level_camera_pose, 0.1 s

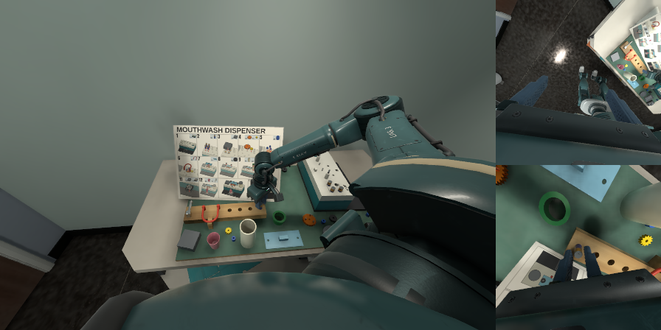R 51 549 384, 0 100 0, -71 0 -71, 22. L -436 1 54, 0 100 0, 82 0 57, 110. Base. Head -35 42. Camera 621, 0 67 74, 100 0 0
R513637346500600500429500429022 L391500264500600500582500557110 B500500500 E500500

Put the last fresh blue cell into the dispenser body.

R513639346500600500429500429022 L391500263
